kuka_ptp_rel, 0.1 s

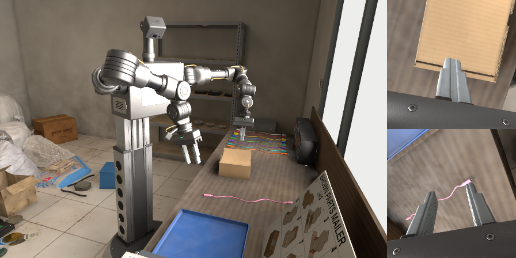R joints 106 25 -114 118 -62 -12 83, 518 -145 190, 30 10 -95, -94 -12 -31, 41. L joints 104 75 -122 124 -48 -2 -105, 420 369 139, 21 -36 -91, -86 -50 0, 0. Torso joints 836. Base. Camera 1167 -852 611, -65 70 -29, 73 68 3

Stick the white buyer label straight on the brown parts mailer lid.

R: PTP_REL {A1 -0.59, A2 4.70, A3 -0.28, A4 1.49, A5 1.72, A6 -3.32, A7 -5.07}
L: PTP_REL {A1 0.00, A2 0.17, A3 0.02, A4 -0.11, A5 0.08, A6 0.27, A7 -0.28}
L: GRIP(0.4)
